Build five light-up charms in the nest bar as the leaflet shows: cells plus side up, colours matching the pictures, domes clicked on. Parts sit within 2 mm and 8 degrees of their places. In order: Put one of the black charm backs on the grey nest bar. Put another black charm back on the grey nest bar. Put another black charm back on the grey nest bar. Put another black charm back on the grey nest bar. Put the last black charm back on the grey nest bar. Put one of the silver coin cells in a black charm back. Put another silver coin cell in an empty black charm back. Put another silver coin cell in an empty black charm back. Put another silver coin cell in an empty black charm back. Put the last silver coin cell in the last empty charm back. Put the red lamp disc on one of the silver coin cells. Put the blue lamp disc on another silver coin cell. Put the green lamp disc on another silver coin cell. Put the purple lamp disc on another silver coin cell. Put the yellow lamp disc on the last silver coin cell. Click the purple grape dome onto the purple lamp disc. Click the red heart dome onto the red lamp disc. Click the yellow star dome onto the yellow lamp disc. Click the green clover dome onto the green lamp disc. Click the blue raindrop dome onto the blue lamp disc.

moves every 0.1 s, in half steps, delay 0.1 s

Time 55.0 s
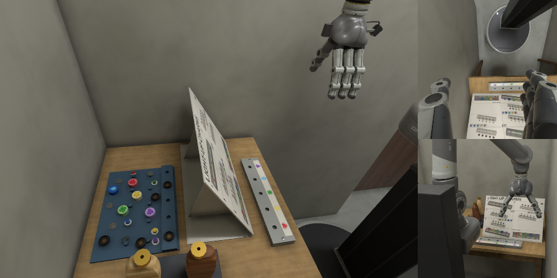C540 R593572415500600500509500400152t500408676i530590678m500590678r470590678e652445360

hold
Ri500503499r500503499
Ri500513494r500513494
Ri500520490r500520490
Ri500527483r500527483
Ri500521485r500521485
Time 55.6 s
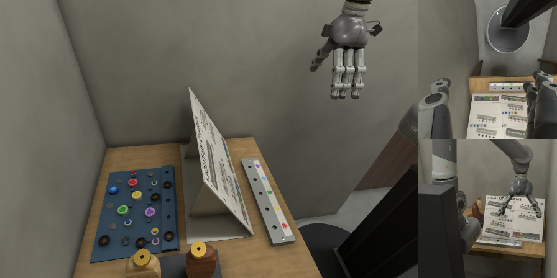C540 R593572415500600500509500400152t500408676i530606671m500590678r470606671e652445360

Ri500513490r500513490
Ri500507494r500507494
hold
Rt500501500i500501499m500499500r500501499
R492500497500502500500t500509500m500491500
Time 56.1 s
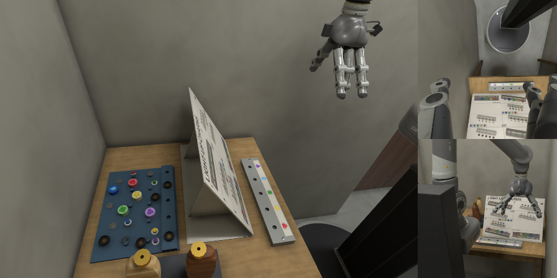C540 R593572415500600500509500400152t500407676i530625657m500590678r470625657e652445360

R481498492500506500500t500512500m500488500
R466496485500510500500t500511499m500489499
R452496479500514500500t500509499m500490499
R437494474500518500500t500507500m500489500
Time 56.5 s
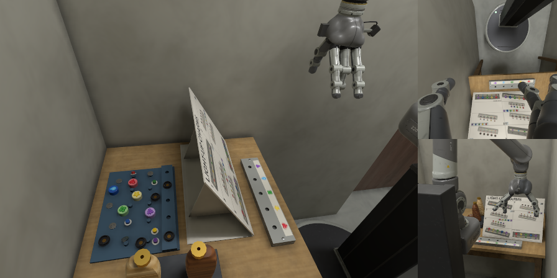C540 R589571413500600500505500400136t500419676i530625657m500578678r470625657e650445360

R428494469500524500500t500507500m500488500
R424494468500526500500t500507500m500488500
R422492466500526502500t500507500m500488500
R422492468500528502500t500508500m500488500
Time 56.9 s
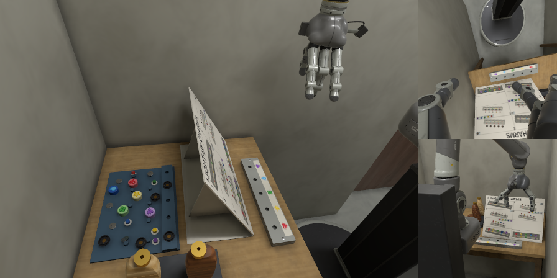C540 R574570407501600500487500401113t500427676i530625657m500563678r470625657e641446360

R424492468500528502500t500508499m500488500
R424494468498528502500t500509499m500488496
R426494469498528500500t500509500m500488491
R428494469500528500500t500510500m500487484
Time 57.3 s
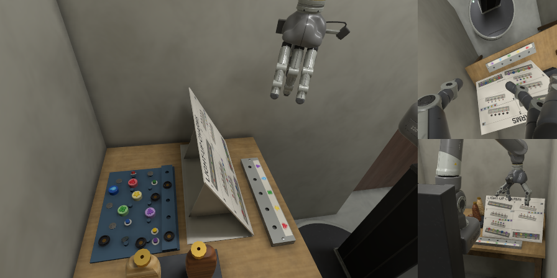C540 R556568400500600500465500406089t500436676i530625657m500548677r470625657e630448358

R426494469500530502500t500510500m500488486
R428494469500530502500t500510500m500489492
R428494469500528502500t500511493m500492497
R426494469500528502500t500512488
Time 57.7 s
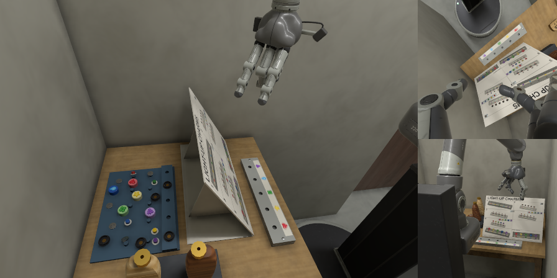C540 R540567393501600500444501417061t500447676i530625657m500532661r470625657e619452356

R425492470500528500500t500512485
R424492468500528500500t500512488m500499500
R422494468500528502500t500509493e447530477
R422494468498526502500t500507497e447534477
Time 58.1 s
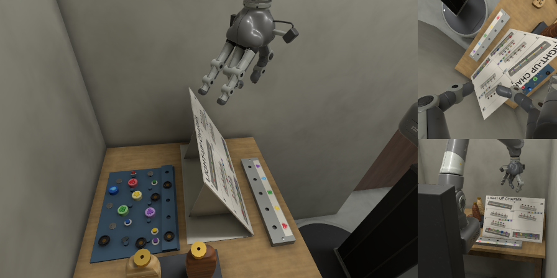C540 R523565386501600500427501432040t500464661i530625657m500527660r470625657e607457353

R424494466498524502500t500498503i500499501m500497499r500499501
R433494471500522502500t500501502i500495504m500486494r500495504
R443494478500518502500t500502500i500500499m500500501r500500499
R456496482500512502500t500504498i500502499m500504502r500501499
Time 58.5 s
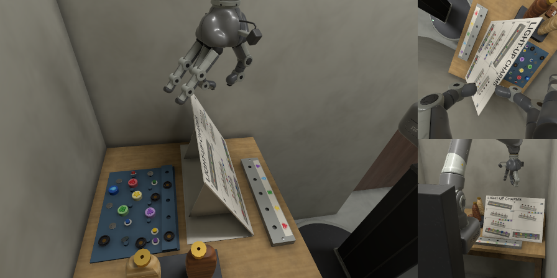C540 R506564379501600500415501447032t500467659i530623658m500522658r470623658e595465348

R471498487500508502500
R485498493
R494498499t500501500
hold
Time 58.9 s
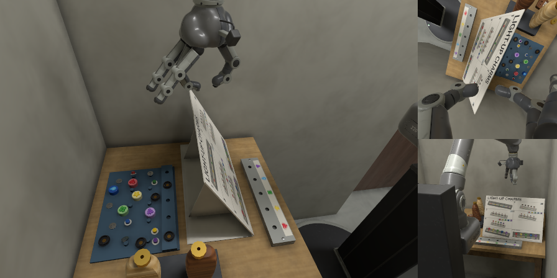C540 R499563376500600500412500453032t500471658i530625657m500526660r470624657e590470347

hold
hold
R504500498 B501500499
R508500497 B503500497
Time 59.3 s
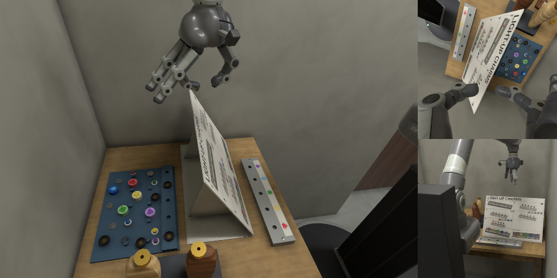C540 R499563376500600500412500453031t500471658i530625657m500526660r470624657e590470347

R510500497 B506500495
R514500495 B508500494
R517498490500498500500 B509500492
R521498488500496500500 B510500491
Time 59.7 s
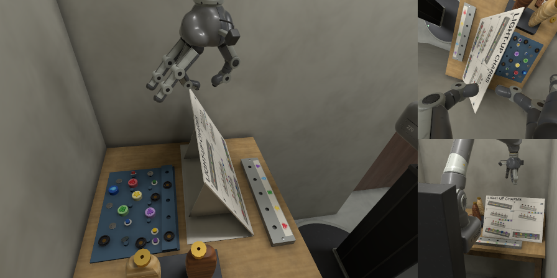C540 R499563377500600500411500454031t500471658i530625657m500526660r470624657e590468348

R522498485 B512500490
R524500481500496498500 B513500489
R523502479500496498500 B514500488
R527500478500496500500 B515500487
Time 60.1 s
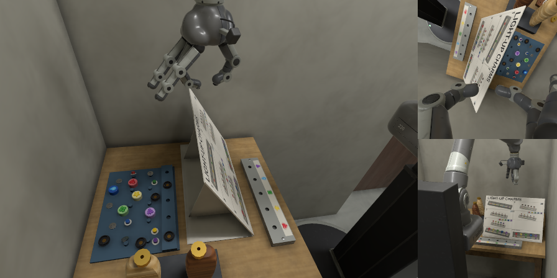C540 R499563378500600500411500455031t500471658i530625657m500526660r470624657e589464348

R529500477500496500500 B516500487
R528500475500496500500 B516500487
R525500471500494498500 B515500487
R525498473500494498500 B514500487
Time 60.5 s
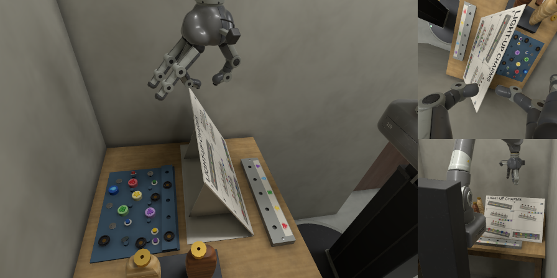C540 R499563379500600500411500455031t500471658i530625657m500526660r470624657e588460349

R526498475500496500500 B514500488
R523500475500496500500 B513500489
R517500474500494500500 B512500490
R517500476 B510500492
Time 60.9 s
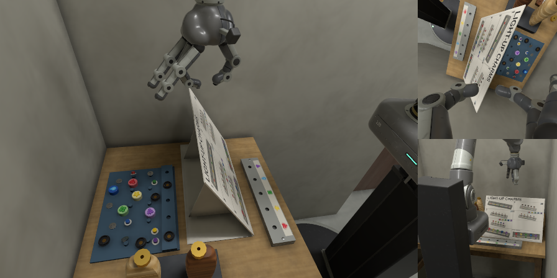C540 R499563378500600500411500455031t500471658i530625657m500526660r470624657e587457350

R514500480500496498500 B508500493
R510500483 B506500495
R507500486500498500500 B505500497
R503500487500498500500
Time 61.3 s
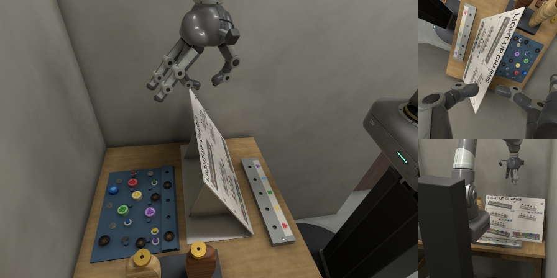C540 R499563377500600500411500454031t500471658i530625657m500526660r470624657e586456351

R500498492500498500500
R501498496
R501500496
hold
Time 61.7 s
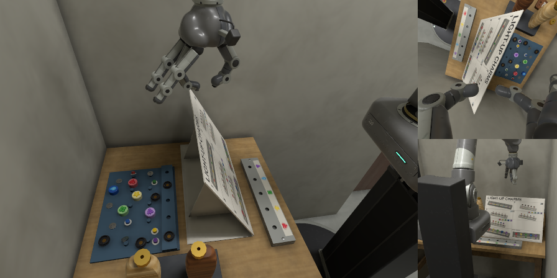C540 R499563375500600500411500453031t500471658i530625657m500526660r470624657e586455350

hold
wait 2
R500498500
Re504508501
Re509516502
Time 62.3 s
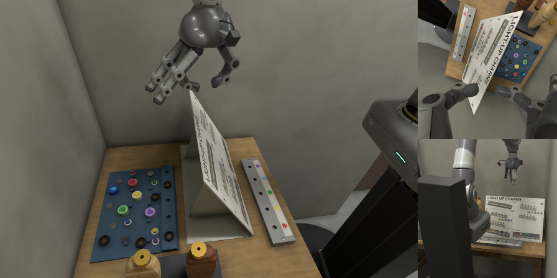C540 R499563375500600500412500453031t500471658i530625657m500526660r470624657e587456350

Re511522501
Re511526501
Re511530501
Re511532501
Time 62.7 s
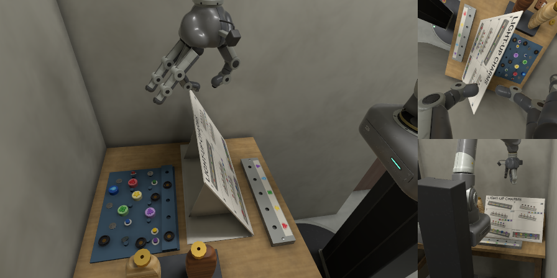C540 R499563375500600500412500453031t500471658i530625657m500526660r470624657e588460351

Re511534501
Re511536501
Re509534502
Re507530502
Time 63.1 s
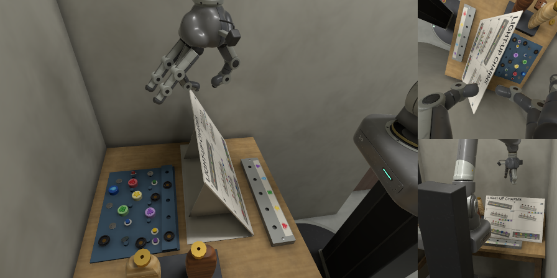C540 R499563375500600500412500453031t500471658i530625657m500526660r470624657e591467351

R500500500e504526501
R500502500e502522501
Re502516500
hold
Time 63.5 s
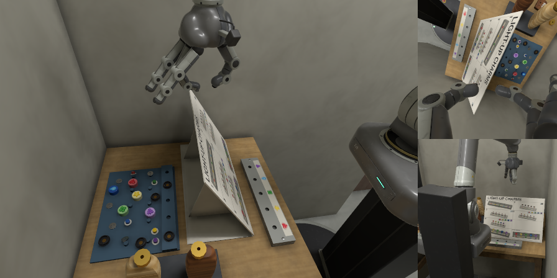C540 R499563375500600500412500453031t500471658i530625657m500526660r470624657e593473351

hold
hold
hold
R492512500500504500500
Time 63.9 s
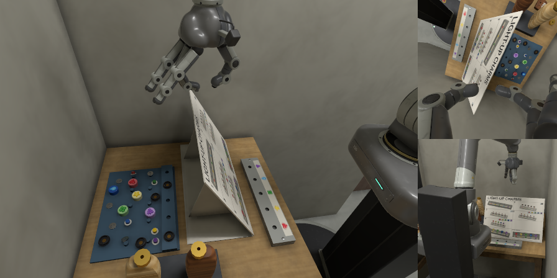C540 R499563375500600500412500453031t500471658i530625657m500526660r470624657e593474351

R481522499500508500500
R466534496500512500500
R453542493499516502500
R440552492499524502500
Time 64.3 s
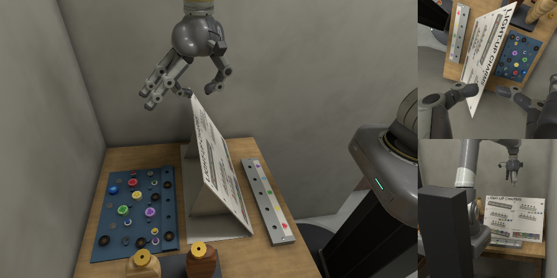C540 R493569374500600500408500460031t500471658i530625657m500526660r470624657e588476350

R432558490499528502500
R427566489501532504500
R430568491501534506500
R434568492500534506500
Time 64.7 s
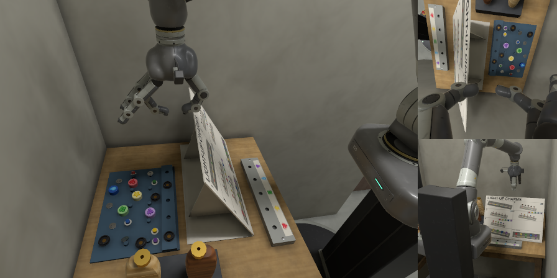C540 R476584372499600500401499485031t500471658i530625657m500526660r470624657e569489347

R440572492500534506500
R451578494499534504500
R464584495499534504500
R481590499500534506500
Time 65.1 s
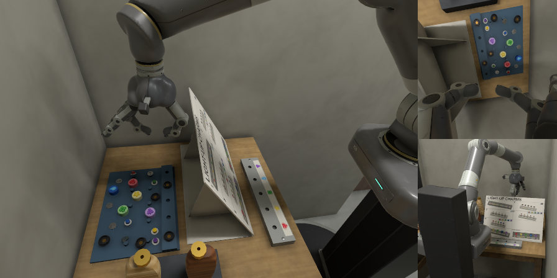C540 R466599371497600500400497508031t500471658i530625657m500526660r470624657e559498345

R496594501501534506500e480532476
R511596501501534506500e483530473
R518596499501534506500
R523594502501530504500
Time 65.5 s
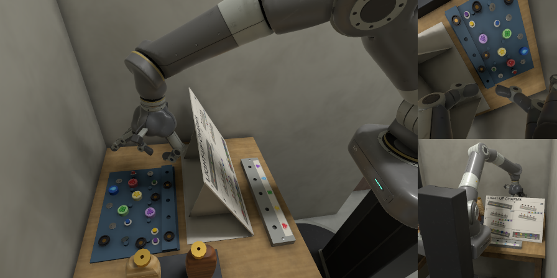C540 R466621371495600502406495534031t500471658i530625657m500526660r470624657e553506341

R521588503501526504500
R515576502501522504500
R509560502500516502500
R504544501
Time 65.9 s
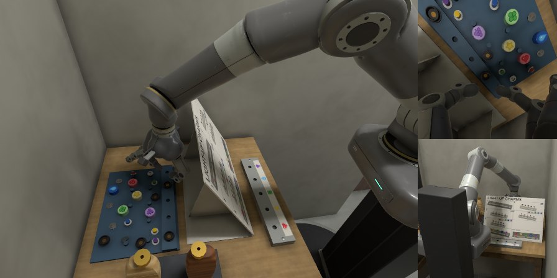C540 R469639371494600504415493552031t500471658i530625657m500526660r470624657e549513338

R502528500
R500514500
R500504500
hold
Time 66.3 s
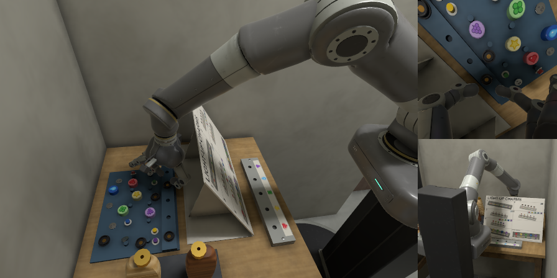C540 R470645371494600504416493553031t500471658i530625657m500526660r470624657e547517338

hold
R500506500500502500500
R498514500500506498500
R496520499499510496500
R496522499497510497500
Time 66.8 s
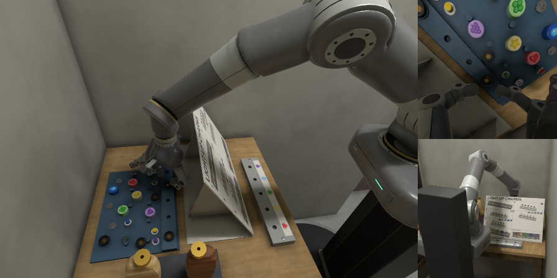C540 R470646371494600504417493555031t500471658i530625657m500526660r470624657e546518338

R498522500
R500520502500502500500
R500516500
R500510498
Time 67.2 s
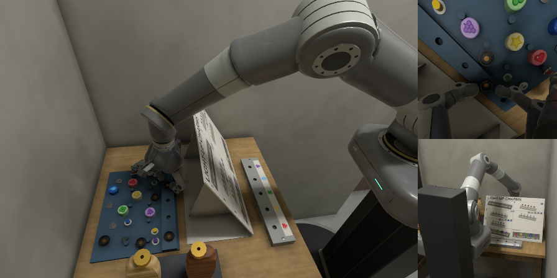C540 R469651372496600503420495559031t500471658i530625657m500526660r470624657e544522338

R500506500
Rt500504500m500496500
Rm500495500
Rt500504501m500495500
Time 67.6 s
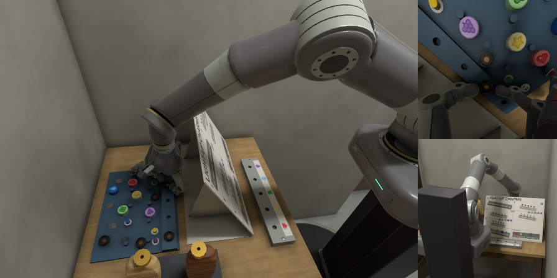C540 R469652371496600503420495559030t500472657i530625657m500525660r470624657e544523338

Rt500503501m500495500
Rt500503501m500496500
Rt500499500i500499501m500497499r500499501
Rt500502498i500494505m500494496r500494505
Rt500504497i500493506m500491494r500493506
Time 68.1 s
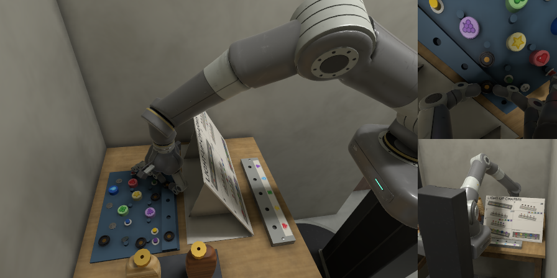C540 R469652371496600503420495559022t500475658i530625657m500521661r470624657e544523338

R500502500i500492506m500491495r500492506
R500494500t500506498i500492506m500490496r500492506
R500486500i500492506r500492506
R500474500i500492505r500492505
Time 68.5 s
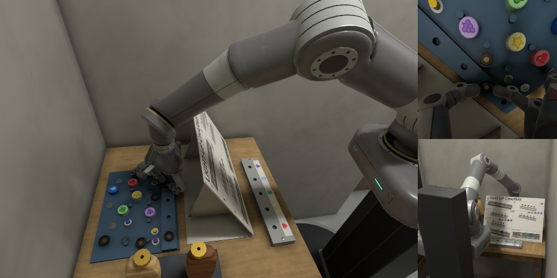C540 R469652371496600503420495559022t500474657i530615664m500520660r470615665e544523338

R500468500i500492505r500492505
R502472500i500492505r500492505
R502480500i500492505r500492505
Ri500492504r500492504
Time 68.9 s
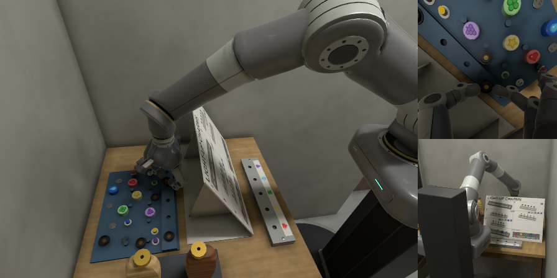C540 R469646371496600503419495559022t500474658i530606671m500520660r470605671e546519338

R500498502i500493503
Ri500494503r500496502
Rr500497501
R500496500
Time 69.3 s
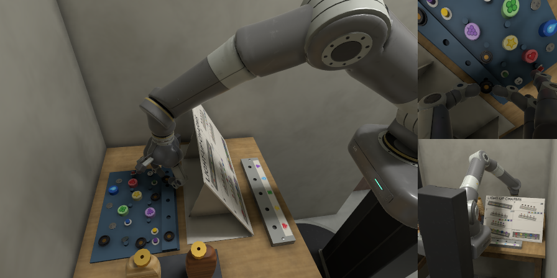C540 R469645371496600503420495559022t500474658i530597675m500520660r470597675e546518338

R500484500500502500500
R500468502500506500500
R501450504500510500500
R501432506500512498500e518472491
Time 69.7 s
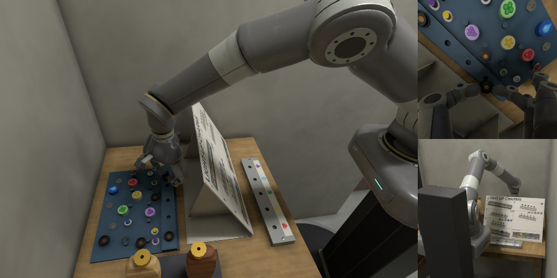C540 R469641372496600503421495561022t500474658i530595676m500520660r470595676e547516338

R504414507500516498500e526464489
R506402509500520498500e530458495
R514398513498524499500e532458498
R516396515498524499500
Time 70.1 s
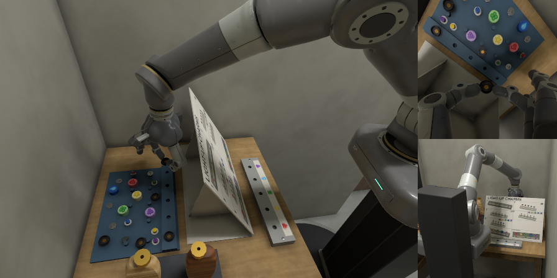C540 R471620374497600503431495572022t500474658i530595677m500520660r470595676e555505336

R522396513500526498500
R526396514500526498500
R537402515499526496500
R548408519499526496500
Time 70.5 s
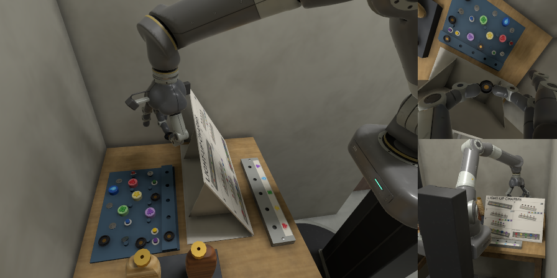C540 R475599376497600503445496583022t500474658i530595677m500520660r470595676e562497336

R561418520497526497500
R573432519497526497500
R583460520499524496500
R590488521500524498500
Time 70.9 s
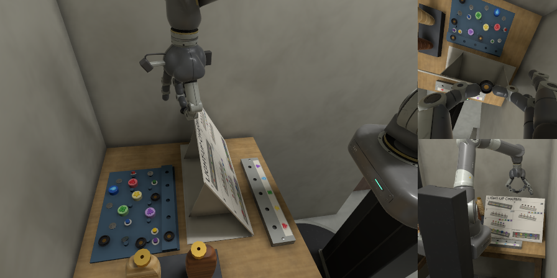C540 R488581380498600502463498593022t500474658i530595677m500520660r470595676e575486337

R592516522500524498500e556468500
R592540522499524496500
R583560520499524496500
R578570522500522498500
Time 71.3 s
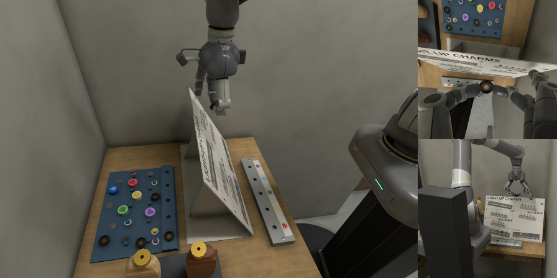C540 R509584385499600501481499598022t500474658i530595677m500520660r470595676e588478337

R571578519500520498500
R565582519500518498500
R558586516500510500500
R555588515
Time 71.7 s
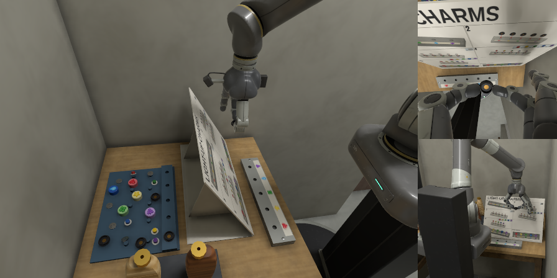C540 R525601389500600500497500600022t500474658i530595677m500520660r470595676e589478338

R553590515
R549592515
R543592514
R536586512e446530522
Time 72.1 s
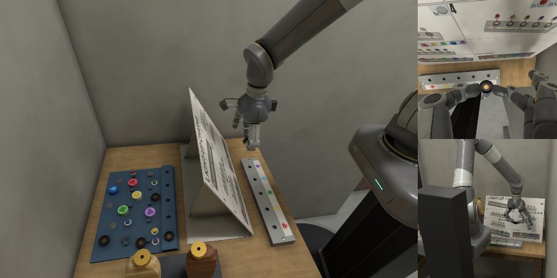C540 R536622392500600500497500600022t500474658i530595677m500520660r470595676e581481341

R527574508e452528520
R517560504
R509542502
R504528501
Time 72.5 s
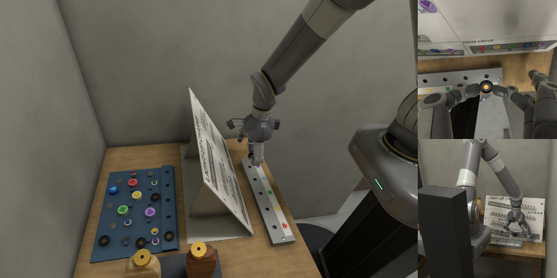C540 R542639394500600500497500600022t500474658i530595677m500520660r470595676e570488346

R500514500
R500504500
hold
hold
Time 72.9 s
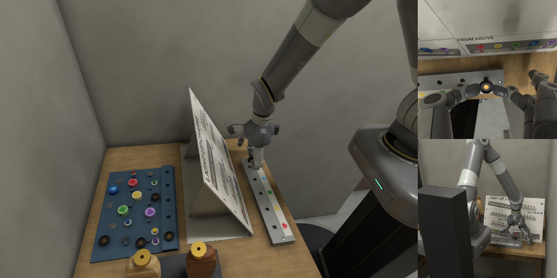C540 R543643394500600500497500600022t500474658i530595677m500520660r470595676e568490348

R500508498
R498516499
R496522499
R496524501
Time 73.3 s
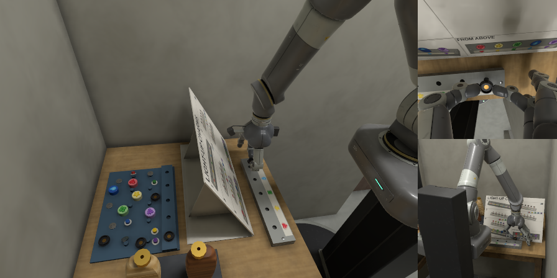C540 R543645394500600500497500600022t500474658i530595677m500520660r470595676e566491349

R498520500
R498516500
R500512500
R500510500t500505498m500493498
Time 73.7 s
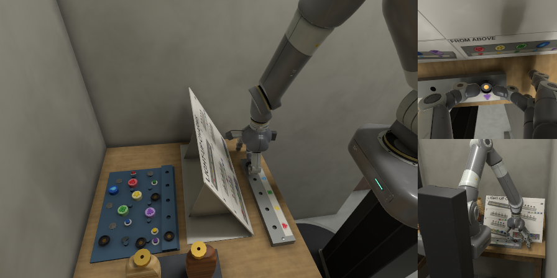C540 R542649394500600500497500600022t500474658i530595677m500520660r470595676e563494351

Rt500502499m500498499
Rt500499500m500501500
Rt500498500m500503500
R500500500t500496500m500505500
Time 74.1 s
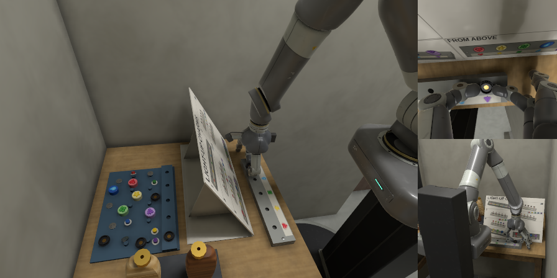C540 R542651394500600500497500600022t500474658i530595677m500519660r470595676e562494352

Ri500507497m500506500r500507497
Rt500498500i500517491r500516491
Ri500518489r500517490
Ri500515490r500516490
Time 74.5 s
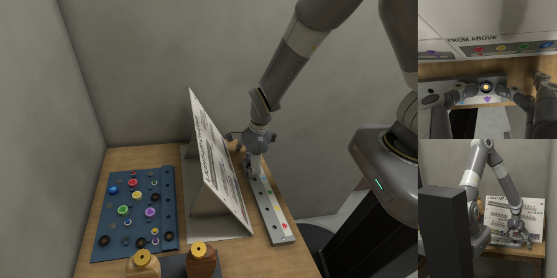C540 R542651394500600500497500600031t500471658i530602673m500525660r470602673e562494352

Rt500501500i500513490r500512491
Ri500511492r500511492
Ri500507494
Rr500504496
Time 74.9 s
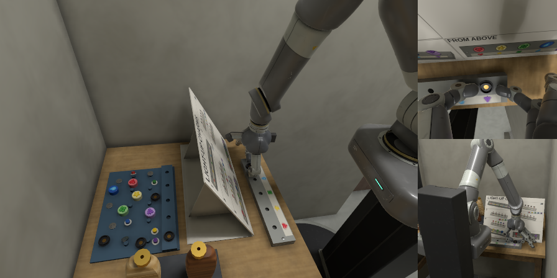C540 R542651394500600500497500600032t500471657i530621660m500526660r470620661e562494352

R500498500i500502498
R500484500r500502498
R500468500
R500448498500498500500
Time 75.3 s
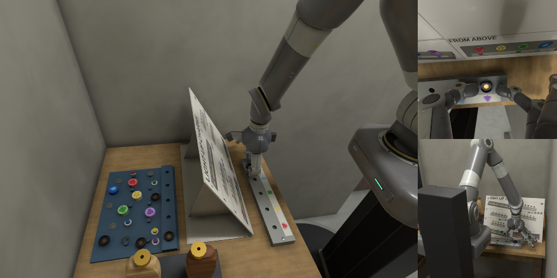C540 R542649394500600500497500600031t500472657i530624657m500526660r470620661e563493351

R496432491500494500500
R492416484500486500500
R488404476500478502500
R483400471500472502500
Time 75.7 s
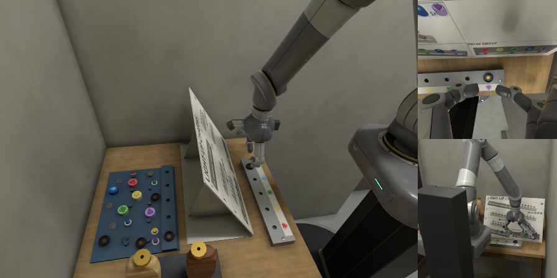C540 R541634392499600500492500600031t500472657i530625657m500526660r470623658e575485345

R479400466500470502500
R474404461500468502500
R468406456500468502500e580470505
R460410456500466502500
